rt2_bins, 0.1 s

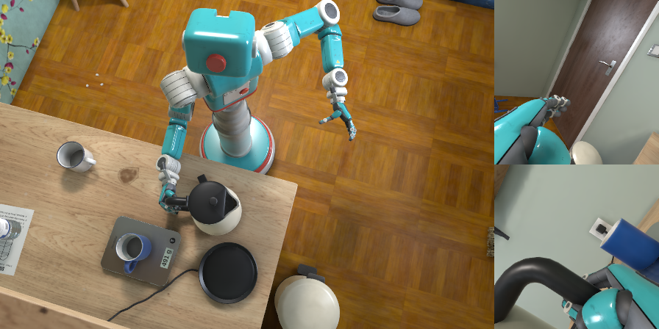R 304 -320 124, 85 32 41, 36 -93 -2, 0, tips 10 27 80, 14 33 81, 4 30 79, -7 27 78, -18 41 71. L 334 203 133, 49 -85 -17, -87 -50 0, 63, tips 10 20 75, 13 -82 75, 2 -81 76, -9 -82 73, -19 -79 59. Camera 539 -181 1187, -23 10 -97, 48 87 -3

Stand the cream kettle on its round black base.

0 129 128 130 129 127 128 255 128 128 128 128 128 128 128 128 128 128 128 128 128 128 128 128 128 128 128 128 128 0 128 128 128 128 128 128 128 128 128 128 128 128 128 128 128
